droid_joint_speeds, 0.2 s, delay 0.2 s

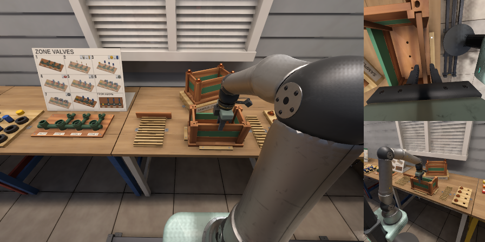R joints 13 10 10 112 -2 58 -92, 466 -30 966, 0 0 -100, -100 1 0, 27. Torso joints 432. Base. Camera 14 151 1446, 71 1 -71, 1 -100 0

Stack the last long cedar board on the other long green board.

[-0.01, -0.04, 0.01, -0.05, 0.01, 0.09, 0.00, 0.73, 0.000, 0.000, 0.000, 0.00]
